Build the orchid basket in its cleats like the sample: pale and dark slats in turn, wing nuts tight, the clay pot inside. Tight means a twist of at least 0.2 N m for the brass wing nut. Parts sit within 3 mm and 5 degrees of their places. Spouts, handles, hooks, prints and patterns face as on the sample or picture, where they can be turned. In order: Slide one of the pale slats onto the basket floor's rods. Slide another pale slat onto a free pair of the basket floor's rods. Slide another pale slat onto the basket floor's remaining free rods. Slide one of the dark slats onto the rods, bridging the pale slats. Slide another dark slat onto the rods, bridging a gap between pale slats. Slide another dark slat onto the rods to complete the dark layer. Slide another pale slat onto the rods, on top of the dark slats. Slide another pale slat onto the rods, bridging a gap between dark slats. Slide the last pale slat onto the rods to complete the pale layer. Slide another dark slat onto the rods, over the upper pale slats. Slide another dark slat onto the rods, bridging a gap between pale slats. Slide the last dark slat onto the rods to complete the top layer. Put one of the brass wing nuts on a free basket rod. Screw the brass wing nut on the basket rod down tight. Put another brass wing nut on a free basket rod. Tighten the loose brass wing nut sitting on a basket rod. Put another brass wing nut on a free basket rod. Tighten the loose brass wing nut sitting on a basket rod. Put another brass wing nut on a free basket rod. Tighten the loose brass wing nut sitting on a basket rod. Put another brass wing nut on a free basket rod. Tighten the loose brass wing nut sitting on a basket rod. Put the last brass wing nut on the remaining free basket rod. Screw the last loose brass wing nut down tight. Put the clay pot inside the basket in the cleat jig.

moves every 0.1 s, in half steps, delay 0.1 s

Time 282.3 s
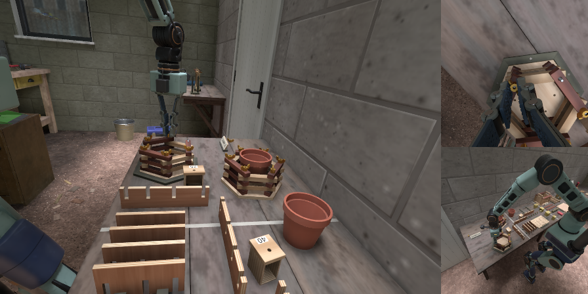C522 R461557423500600501594500466011e432420372

R500500500500604500500
R500500500500604500500e459510521
R500500500500604500500
R500500500500604500500
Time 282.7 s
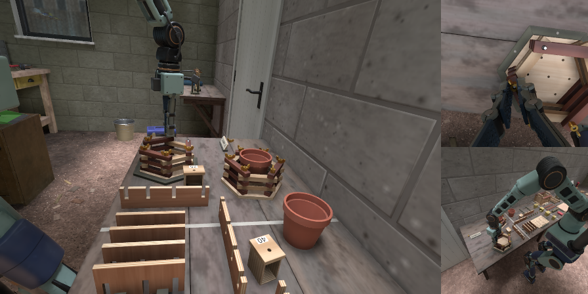C522 R461557423500600501543501410011e425421376

R500500500500604500500
R500500500498606499500
R500500500498606499500
R500500500500606500500
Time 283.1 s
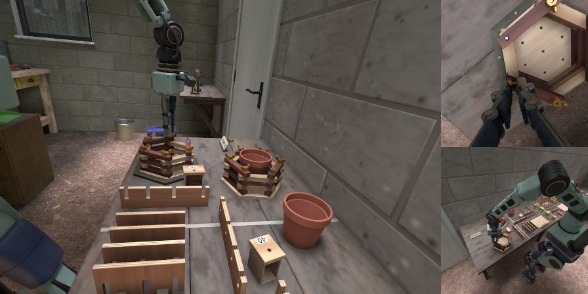C522 R461556424500600501467501406011e417424379

R500500500500606500500
R500500500500606500500
R500500500500606500500
R501500498498604499500e463524515
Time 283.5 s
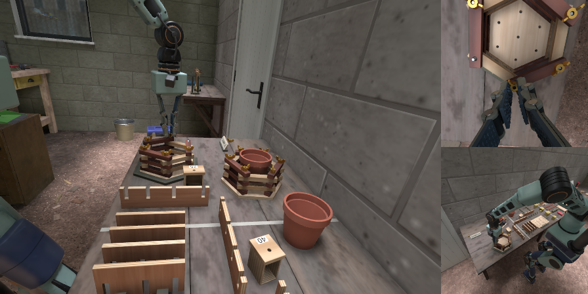C522 R461556424500600502410501457011e410427382

R501500498498600499500
R500500500500574500500
R498500499500542500527
R498500499500498500500
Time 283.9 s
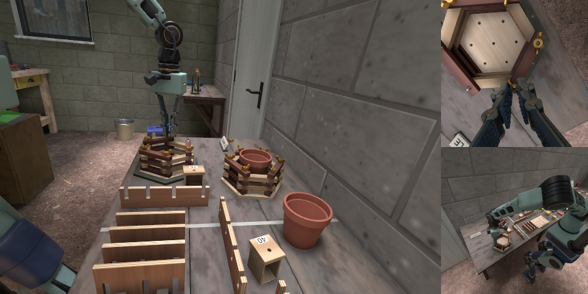C522 R461556424501600502402500519011e404431384

R500500500500460500500
R503500499500426500500e518490494
R500500500500404500500
R500500500500396500500
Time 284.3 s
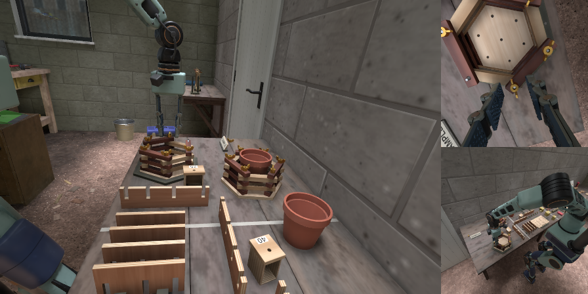C522 R461556424500600501402501482038e406430384

R500500500500396500500
R502498501500396500500
R500498500500396500500
R500498500500396500500
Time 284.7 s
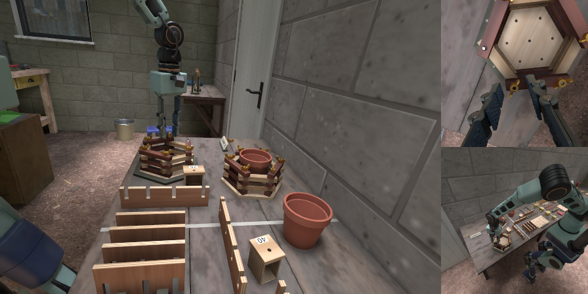C522 R461556424500600501451501413038e415425380

R498500499500398500500
R499500502500398500500e526490488
R500500500500396500500
R500500500500396500500
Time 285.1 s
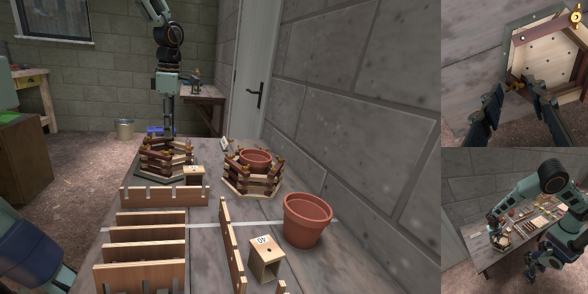C522 R461556424500600501516501401038e420423378

R500500500500396500500
R500500500500398500500
R500500500500398500500
R501500498500396500500
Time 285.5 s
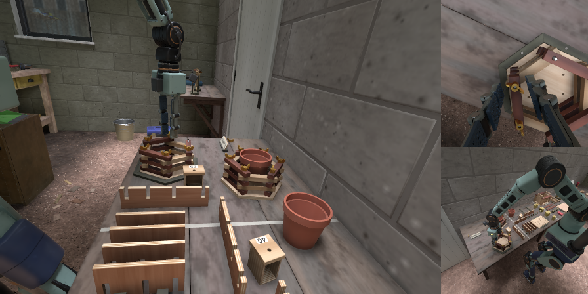C522 R461556424501600501581500441038e427421375

R500500500500396500500
R500500500500398500500e529498487
R500500500500398500500
R500500500500396500500
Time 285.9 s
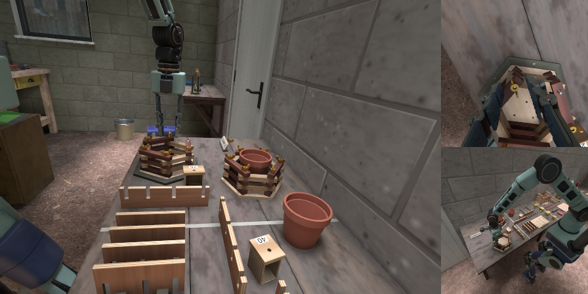C522 R461557423501600501599499515038e434420371

R500500500500398500500
R500500500500396500500
R500500500500396500500
R500500500500396500500
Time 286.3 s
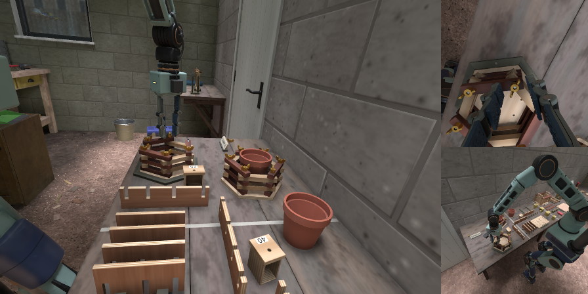C522 R461557423500600501560499580038e442420368

R501500498500396500500
R501500498500398500500e528508485
R500500500500396500500
R500500500500396500500
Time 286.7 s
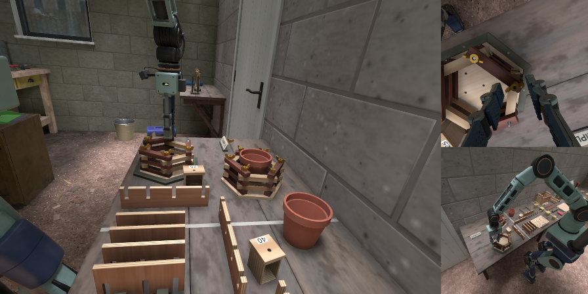C522 R461557423500600500487500599038e449422364

R500500500500398500500
R500502500500396500500
R500502500500400500469
R500500500500426500500
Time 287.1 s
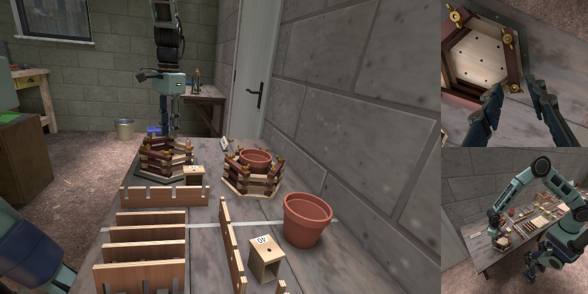C522 R461557423500600500421500562038e456425360

R500500500500454500500
R499500502500480500500
R500500500500494500500
hold
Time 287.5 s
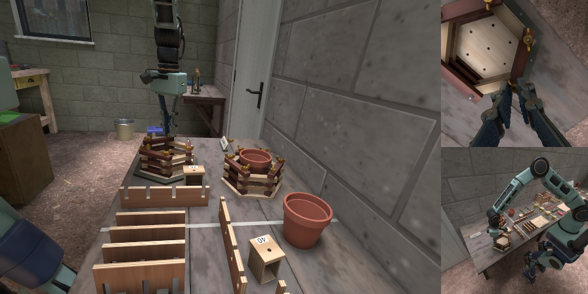C522 R461557423500600500406500535011e460427358

hold
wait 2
R500500500500524500500
R500500500500550500500
R500500500500576500500
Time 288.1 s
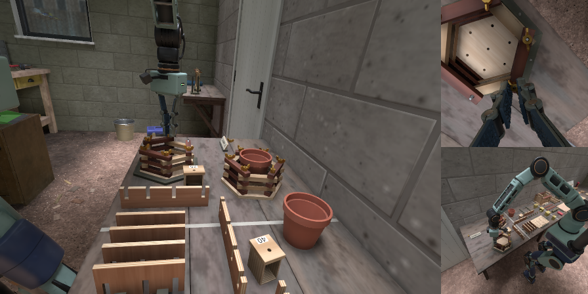C522 R461557423500600500409500541011e459426358

R500500500500594500500
R500500500500602500500e464482520
R500500500500606500500
R500500500500606500500
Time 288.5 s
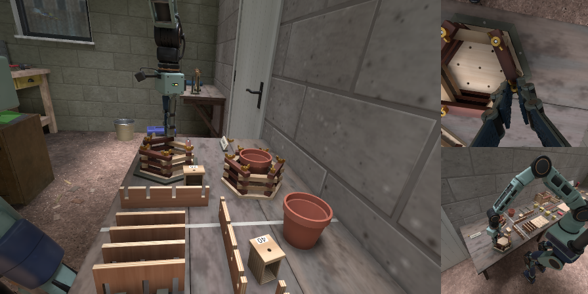C522 R461557423500600500453500588011e454424362

R500500500500606500500
R500500500500606500500
R500500500500604500500
R500500500500604500500
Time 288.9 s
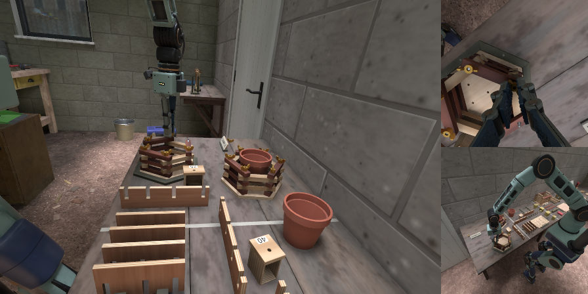C522 R461557423500600500530500595011e446421365

R500500500500606500500
R500500500500604500500e460496520
R500500500500606500500
R500500500500606500500
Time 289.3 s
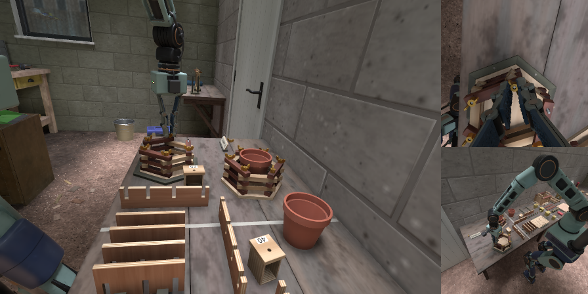C522 R461557423500600501589500546011e439420369

R500500500500604500500
R500500500500604500500
R500500500500606500500
R500500500500604500500
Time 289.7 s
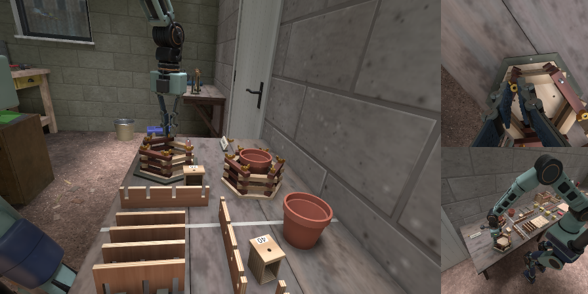C522 R461557423500600501595500469011e431420373

R500500500500606500500
R500500500500606500500
R500500500500606500500e459512517
R500500500500606500500
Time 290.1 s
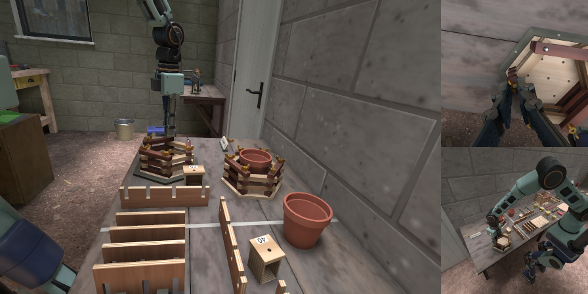C522 R461557423501600501546501411011e424421376

R500500500500604500500
R500500500500606500500
R500500500500606500500
R500500500500604500500
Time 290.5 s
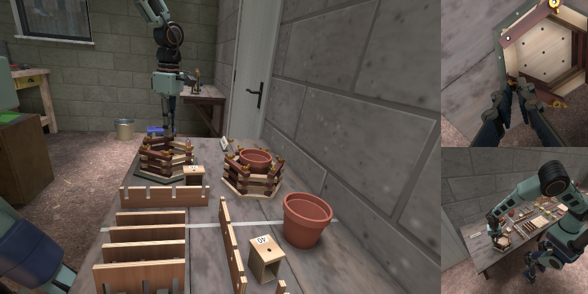C522 R461557424501600501460501408011e414425380

R500500500500604500500
R500500500500606500500e464518513
R500500500500606500500
R500500500500606500500
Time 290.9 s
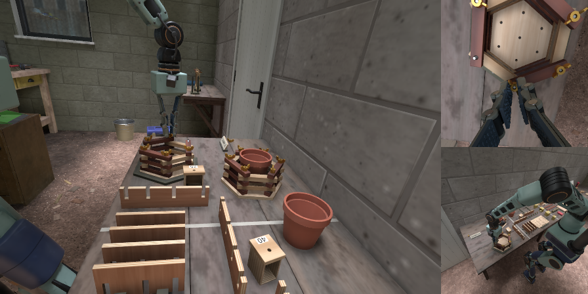C522 R461557424500600501411501454011e409428382

R500500500500598500500
R498500499500574500500
R498500499500542500527
R500500500500498500500e494504501
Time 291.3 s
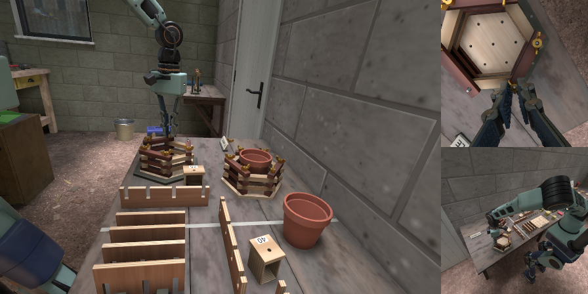C522 R460556424500600501402500522011e404432384

R500500500500458500500
R500500500500426500500
R501498498500404500500
R500498500500394500500
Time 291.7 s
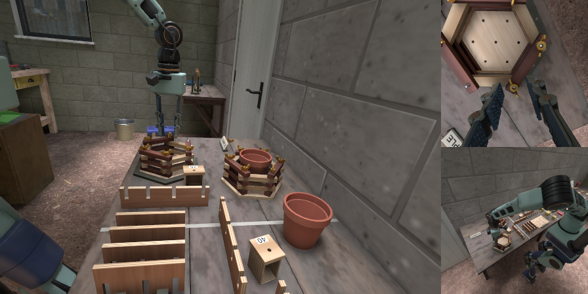C522 R460557424500600501401501488038e407429383

R500500500500394500500
R500500500500392500500e528482489
R500500500500392500500
R500498500500392500500
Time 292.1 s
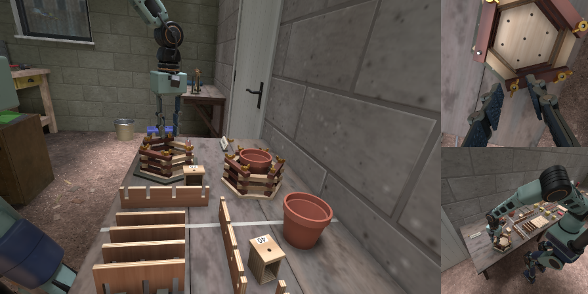C522 R461556424500600501431501428038e412426381

R502498501500394500500
R500500500500394500500
R500500500500392500500
R500500500500394500500e532490487
